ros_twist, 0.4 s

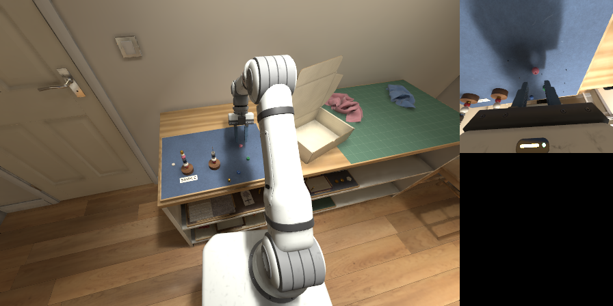R 571 40 856, -50 0 -86, 0 -100 0, 33. Camera 0 143 1456, 63 -6 -77, -9 -100 0

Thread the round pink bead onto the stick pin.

twist: {linear: {x: -0.001, y: 0.000, z: -0.068}, angular: {x: 0.00, y: -0.02, z: 0.00}}
gripper: {position: 0.033}
